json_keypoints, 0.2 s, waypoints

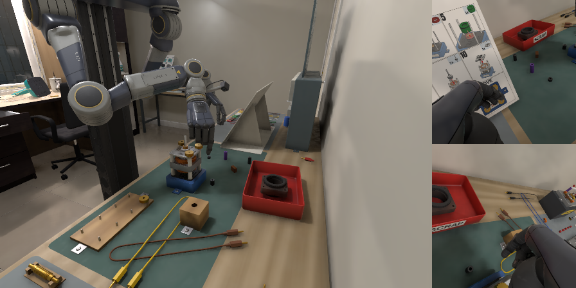R 473 -20 935, 0 0 -100, 80 -60 0, 37, tips 13 7 124, 15 75 125, 6 43 74, -10 40 66, -22 39 59. L 242 307 903, 1 -43 -90, -100 -2 0, 95, tips 15 8 124, 21 -101 126, 4 -102 125, -13 -102 121, -28 -100 105. Base. Camera 855 -502 1202, -53 75 -39, 81 58 2
{"right": {"points": [473.9, -19.7, 1054.6, 450.8, -2.5, 934.7, 496.0, -36.7, 934.5], "thumb": [13.2, 7.1, 124.5], "index": [15.4, 74.6, 125.5], "middle": [5.8, 43.1, 73.8], "ring": [-9.9, 40.0, 66.1], "little": [-21.5, 39.4, 59.3]}, "left": {"points": [240.2, 358.4, 1011.1, 184.2, 306.1, 902.3, 299.3, 308.4, 902.8], "thumb": [15.1, 8.3, 124.2], "index": [20.6, -101.5, 125.5], "middle": [3.5, -102.2, 125.2], "ring": [-13.0, -102.2, 121.5], "little": [-27.8, -100.0, 104.7]}, "base": [0.0, 0.0, 0.000]}

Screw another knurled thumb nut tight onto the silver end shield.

{"right": {"points": [451.9, -9.8, 1055.7, 434.1, 3.9, 935.7, 469.7, -23.2, 935.7], "thumb": [15.2, 20.1, 124.8], "index": [14.4, 74.6, 125.5], "middle": [5.8, 43.2, 74.1], "ring": [-9.9, 39.9, 66.0], "little": [-20.7, 39.3, 58.9]}, "left": {"points": [241.0, 357.1, 1011.6, 184.6, 304.8, 902.7, 300.5, 308.4, 902.7], "thumb": [15.1, 8.1, 124.2], "middle": [3.5, -102.4, 125.2], "ring": [-13.0, -102.4, 121.4], "little": [-28.1, -101.0, 104.4]}, "base": [0.3, -0.1, -0.001]}
